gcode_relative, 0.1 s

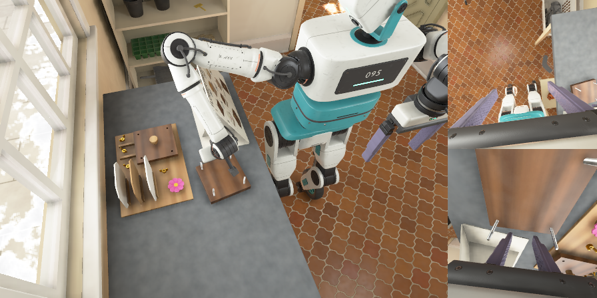R 57 -472 856, -50 -7 -86, 15 -99 0, 51. L 369 -56 1165, 0 0 -100, 0 -100 0, 128. Base. Camera 650 -576 1769, -55 14 -83, 26 97 -1

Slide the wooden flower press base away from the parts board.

T1 G91 G1 X3.2 Y0.6 Z-2.8
